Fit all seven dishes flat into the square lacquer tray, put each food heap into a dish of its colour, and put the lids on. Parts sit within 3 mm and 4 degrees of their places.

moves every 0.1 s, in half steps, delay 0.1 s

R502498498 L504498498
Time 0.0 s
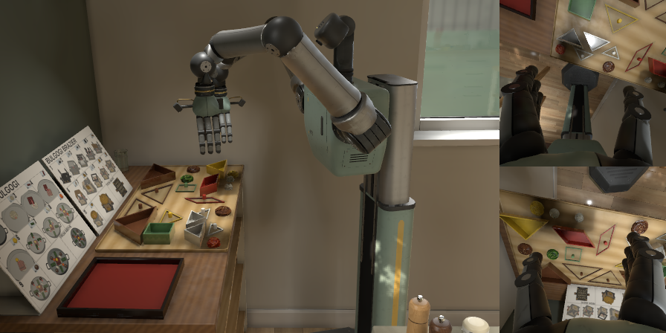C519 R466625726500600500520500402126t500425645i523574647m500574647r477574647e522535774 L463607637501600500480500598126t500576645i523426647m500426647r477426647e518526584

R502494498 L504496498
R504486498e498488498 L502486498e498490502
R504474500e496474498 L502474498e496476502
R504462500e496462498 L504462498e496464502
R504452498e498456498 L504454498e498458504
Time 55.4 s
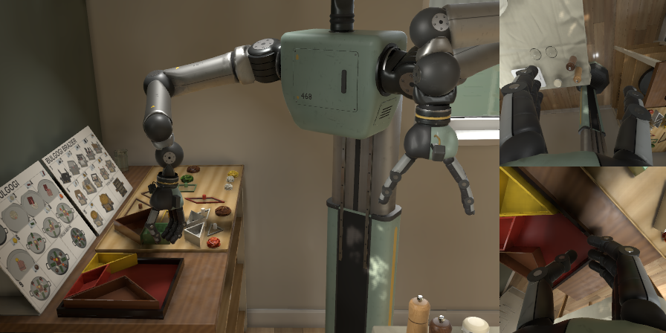C519 R433659585488599491574515565016t500482645i523516646m500516646r477516646e426567657 L577592478500600500403500523126t500576645i523426647m500426647r477426647e645512504

R538500629506500490500
R536500625506500490500
R536500627506498492500
R538500625506498494500
R538500625506500494500
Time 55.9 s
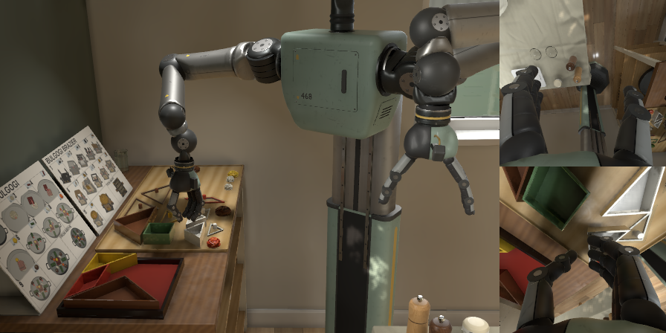C519 R444659624496600497574505567016t500482645i523516646m500516646r477516646e436555691 L577592478501600500403500523126t500576645i523426647m500426647r477426647e645512504

R534504613504500494500
R530508602502500494500
R523516578502500496500e539468545
R517520554502500498500
R508520528
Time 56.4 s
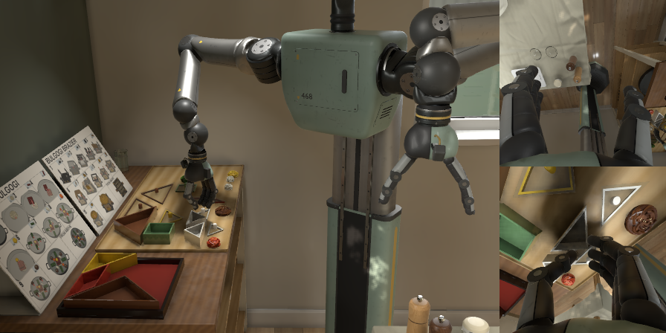C519 R452663648499600499574501567016t500482645i523516646m500516646r477516646e448544707 L577592478500600500403500523126t500576645i523426647m500426647r477426647e644512504

R504516514
R502510504
R502506500
hold
R502500502
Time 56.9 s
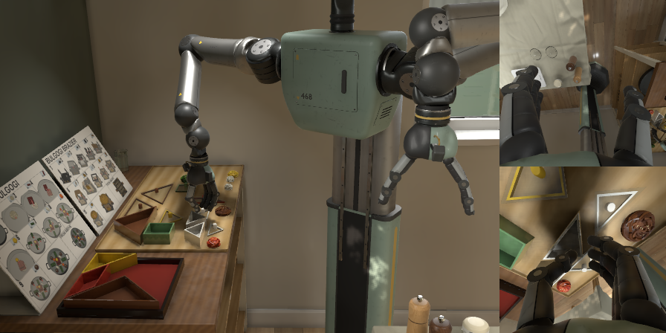C519 R452666650500600500574500567016t500482645i523516646m500516646r477516646e448544706 L577592478501600500403501523126t500576645i523426647m500426647r477426647e644512504

hold
hold
R496512502
R492526504
R496530504
R500528502
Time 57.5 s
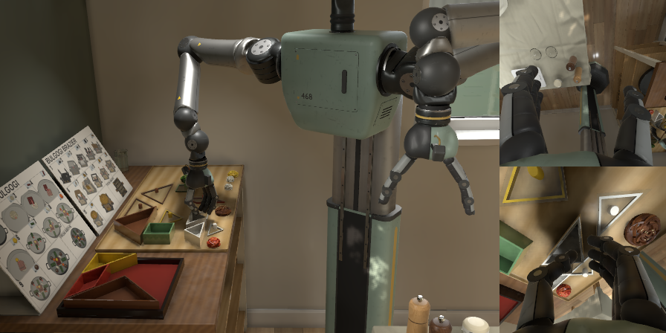C519 R451669650500600500574500567016t500482645i523516646m500516646r477516646e447546705 L577592478501600500403500523126t500576645i523426647m500426647r477426647e644512504

R500518502
R502510502
hold
hold
R500500500
hold
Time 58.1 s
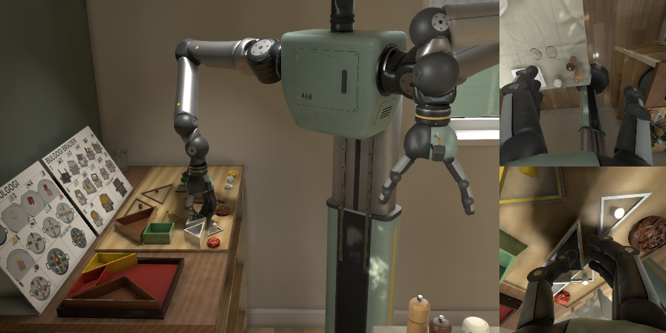C519 R451673650500600500574500567016t500482645i523516646m500516646r477516646e445548703 L577592478501600500403501523126t500576645i523426647m500426647r477426647e644512504

Rt500501500i500499500r500499500
R502498502t500504500i500495500m500496500r500496500
hold
Rt500504500i500495500r500496500
Rt500504500i500495500m500496500r500496500
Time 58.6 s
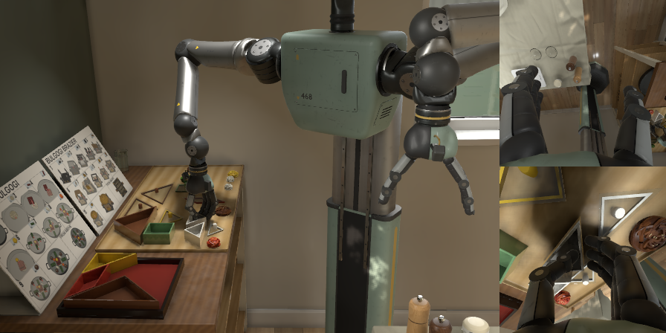C519 R451673650500600500574500567010t500485645i523512647m500513646r477513646e445548703 L577592478501600500403501523126t500576645i523426647m500426647r477426647e644512504

Rt500504500i500495500r500496500
Rt500504500i500495500m500496500r500496500
Rt500499500i500496500m500496500r500496500
Ri500500499m500496500r500496500
Ri500500499m500496500r500496500
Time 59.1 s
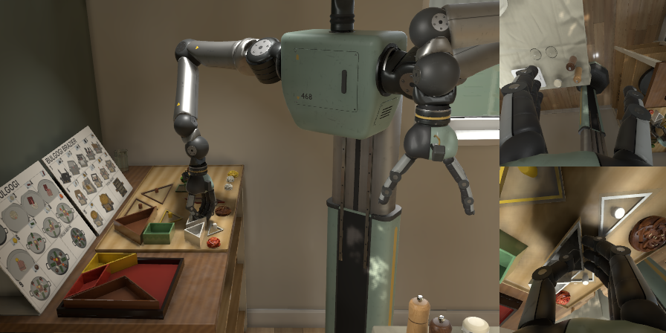C519 R451673650500600500574500567003t500487645i523507647m500508646r477508646e445548703 L577592478501600500403501523126t500576645i523426647m500426647r477426647e644512504

Rt500513495i500493497m500496498r500496498
Rt500525487i500486494m500491495r500491495
Rt500533479i500482491m500486492r500486492
Rt500531480m500485492r500484491
Rt500529481
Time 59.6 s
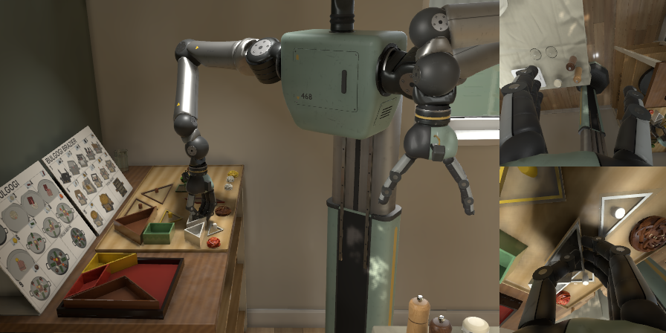C519 R451674650500600500574500567000t500490644i523505646m500506646r477506646e445548703 L577592478501600500403501523126t500576645i523426647m500426647r477426647e644512504

Ri500482491r500484492
hold
R502494500
R502476502
R502454502
R500428494
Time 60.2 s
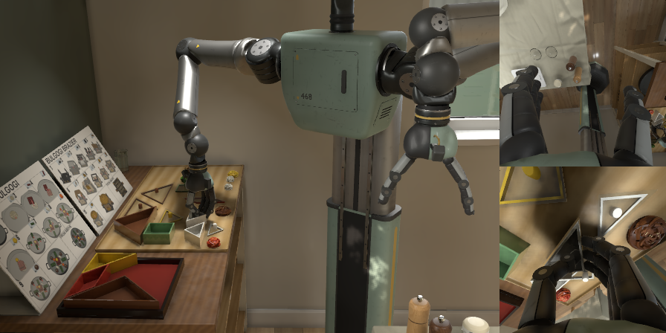C519 R451668650500600500574500567000t500490644i523505646m500506646r477506646e447545705 L577592478501600500403501523126t500576645i523426647m500426647r477426647e644512504

R494416482
R475430446
R457456409
R444480389
R442494383500502500500
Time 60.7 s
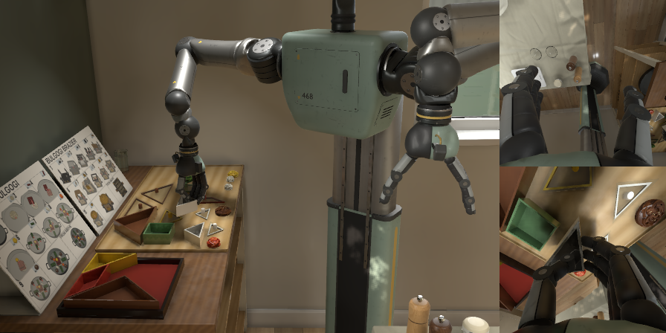C519 R442653633500600500574500567000t500490644i523505646m500506646r477506646e441549698 L577592478500600500403500523126t500576645i523426647m500426647r477426647e644512504

R444498381e438552397
R446498383
R446496385
R448498387500502500500e464526389
R446498385e468502380
